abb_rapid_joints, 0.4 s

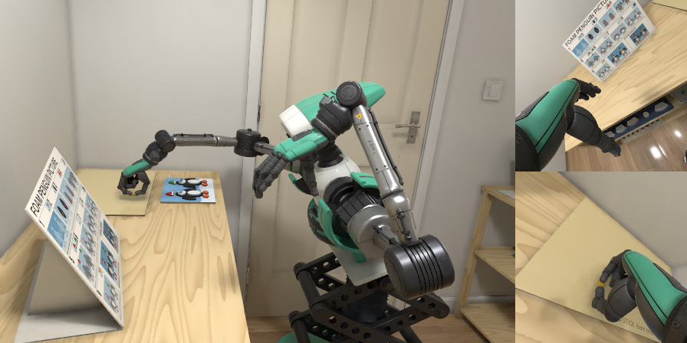R joints 117 51 -88 82 70 -66 39, 728 -278 23, 0 -1 -100, 100 -7 0, 2, tips 18 34 106, 18 57 107, 6 44 68, -10 41 61, -21 40 55. L joints 158 89 -65 125 110 -116 40, 339 330 273, 1 0 -100, -100 1 -1, 96, tips 15 12 123, 21 -106 124, 4 -106 125, -13 -107 122, -28 -104 102. Torso joints 66. Base. Camera 528 1135 561, -15 -94 -29, -99 13 7
T_ROB_R: MoveAbsJ [117.5,50.7,-88.3,81.7,69.5,-65.6,38.7], vmax, fine, tool0;
T_ROB_R: g_MoveTo 1.8;
T_ROB_R: Set_thumb [18.0,33.8,106.2];
T_ROB_R: Set_index [18.5,57.2,107.5];
T_ROB_R: Set_middle [6.0,44.1,68.4];
T_ROB_R: Set_ring [-10.2,41.0,61.1];
T_ROB_R: Set_little [-21.3,40.3,55.3];
T_ROB_L: MoveAbsJ [158.1,89.5,-65.2,125.1,110.0,-115.5,40.0], vmax, fine, tool0;
T_ROB_L: g_MoveTo 96.0;
T_ROB_L: Set_thumb [15.1,12.0,123.1];
T_ROB_L: Set_index [21.1,-105.7,124.2];
T_ROB_L: Set_middle [4.0,-106.2,125.3];
T_ROB_L: Set_ring [-12.5,-106.9,121.5];
T_ROB_L: Set_little [-28.1,-104.4,102.2];
Set_torso [65.6];
Set_base [0.0,0.0,0.0];

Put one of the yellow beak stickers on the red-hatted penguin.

T_ROB_R: MoveAbsJ [118.3,51.7,-87.7,83.1,69.9,-67.0,38.6], vmax, fine, tool0;
T_ROB_R: g_MoveTo 0.0;
T_ROB_R: Set_thumb [18.2,35.7,105.6];
T_ROB_R: Set_index [19.2,55.0,106.5];
T_ROB_R: Set_middle [6.0,44.2,68.4];
T_ROB_R: Set_ring [-10.4,41.3,61.0];
T_ROB_R: Set_little [-20.9,40.3,55.2];
T_ROB_L: MoveAbsJ [158.1,89.5,-65.1,125.1,110.1,-115.5,40.0], vmax, fine, tool0;
